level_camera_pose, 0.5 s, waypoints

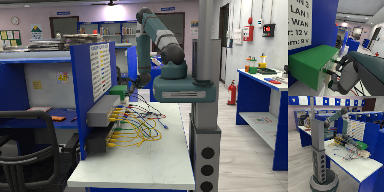R -118 385 1580, -53 83 19, 5 -19 98, 10, tips 18 30 106, 18 64 108, 7 44 73. Base. Camera 546, -1 24 97, 100 3 0
R470596645447583519505481598010t500500500i500500500m500500500 B500500500

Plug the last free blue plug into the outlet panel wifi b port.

R482588644449583523513481597010
